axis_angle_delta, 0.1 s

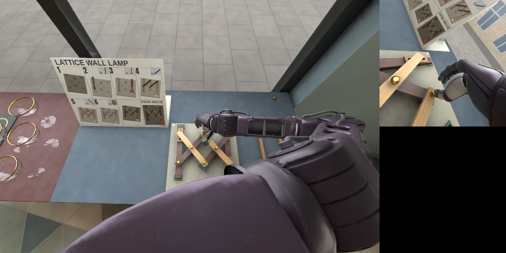R 354 -182 72, 0 0 -100, 98 20 0, 22, tips 13 22 104, 19 56 105, 6 57 105, -8 34 55, -18 33 50. Base. Head -22 63. Camera 108 -27 655, 42 -17 -89, -38 -92 0

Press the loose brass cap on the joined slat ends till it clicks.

position: -0.4 -0.1 0.3; rotation: 0.04 -0.99 0.11 0.1; gripper: 2.2; thumb: -0.1 0.0 0.0; index: 0.0 -0.1 0.1; middle: 0.0 0.0 0.0; ring: 0.0 0.0 0.0; little: 0.0 0.0 0.0
